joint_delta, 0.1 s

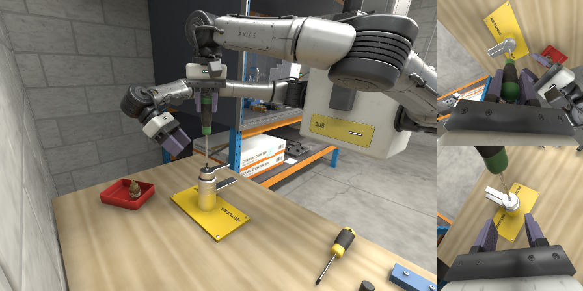R joints 96 31 -100 61 -39 98 76, 587 -184 209, -50 50 -71, 71 71 0, 52. L joints 109 -6 -89 61 108 -97 -53, 535 -124 329, 0 -2 -100, 86 -52 1, 28. Torso joints 325. Base. Camera 804 343 426, -52 -78 -36, -84 55 2

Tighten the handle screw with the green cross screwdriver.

R501500500500501501501500 L518505475510527520789472 T498 B500500500
